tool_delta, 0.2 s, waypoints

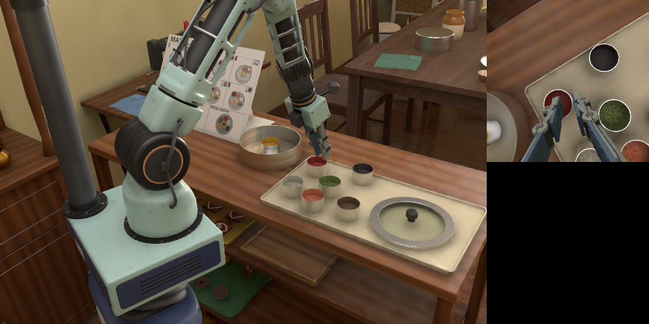R 171 671 1166, 29 93 21, 59 1 -81, 20. Base. Camera 1617, -3 51 86, 100 6 0

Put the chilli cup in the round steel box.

R500503502499500500500 B499500500
